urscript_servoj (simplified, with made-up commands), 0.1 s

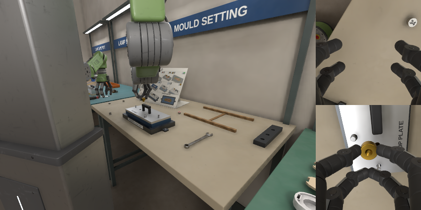R joints -27 -12 66 59 118 149 6, 454 -9 126, 0 -1 -100, -76 65 -1, 17, tips 19 -15 146, 18 17 146, -18 5 145, -18 -5 145. L joints 16 27 18 65 124 142 -70, 583 338 101, 0 0 -100, 100 2 0, 70, tips 18 43 147, 18 -43 147, -18 -43 147, -18 43 147. Torso joints 760. Base. Camera -314 -347 325, 91 29 -29, 29 -96 -3
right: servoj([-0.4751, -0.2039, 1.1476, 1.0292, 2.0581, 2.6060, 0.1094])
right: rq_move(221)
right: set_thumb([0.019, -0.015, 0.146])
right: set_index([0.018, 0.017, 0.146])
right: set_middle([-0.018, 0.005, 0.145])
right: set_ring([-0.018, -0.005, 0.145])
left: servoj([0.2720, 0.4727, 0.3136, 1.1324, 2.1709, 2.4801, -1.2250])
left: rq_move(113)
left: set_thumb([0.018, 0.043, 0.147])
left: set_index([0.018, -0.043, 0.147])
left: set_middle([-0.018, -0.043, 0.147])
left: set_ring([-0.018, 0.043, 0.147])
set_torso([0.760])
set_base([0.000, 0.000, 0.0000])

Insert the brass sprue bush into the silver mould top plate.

right: servoj([-0.5278, -0.1142, 1.0124, 1.0356, 2.1392, 2.5144, 0.1715])
right: rq_move(251)
right: set_thumb([0.019, 0.009, 0.133])
right: set_index([0.018, -0.017, 0.126])
right: set_middle([-0.018, -0.028, 0.122])
right: set_ring([-0.018, 0.028, 0.122])
left: servoj([0.2720, 0.4713, 0.3151, 1.1335, 2.1699, 2.4823, -1.2265])
left: set_index([0.018, -0.044, 0.147])
left: set_ring([-0.018, 0.042, 0.147])
set_base([0.000, 0.000, -0.0001])
